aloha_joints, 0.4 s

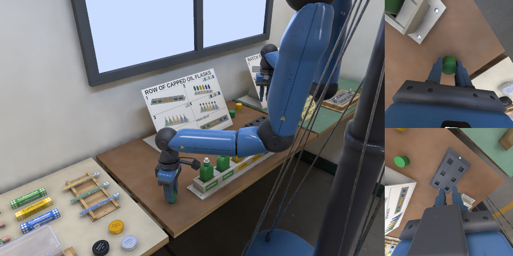R joints 35 -13 120 0 -107 32, 300 -370 147, 0 0 -100, -92 -40 0, 19. L joints 13 -1 87 0 -86 0, 414 296 28, 0 0 -100, -22 97 0, 32. Torso joints 831. Base. Camera -23 905 710, 43 -76 -49, -87 -48 -2
[0.235, -0.021, 1.517, 0.000, -1.497, -0.008, 0.34, 0.611, -0.226, 2.092, -0.001, -1.869, 0.551, 0.20, 0.831, 0.000, 0.000, 0.000]

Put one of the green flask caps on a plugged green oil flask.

[0.233, -0.029, 1.574, 0.000, -1.545, 0.020, 0.24, 0.612, -0.226, 2.092, -0.001, -1.868, 0.550, 0.20, 0.831, 0.000, 0.000, 0.000]
